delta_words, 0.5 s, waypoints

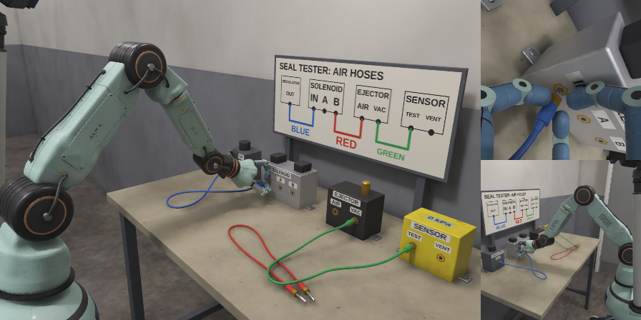R 84 482 1199, 71 50 51, 70 -41 -58, 19, tips 0 -19 133, 13 7 130, -16 9 132. Base. Camera 1388, 0 32 95, 100 0 0

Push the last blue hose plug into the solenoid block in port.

R left 24 down 7 near 16 tipnear 3 ccw 3 tipleft 1 open 3t500500500i503502502m500500500
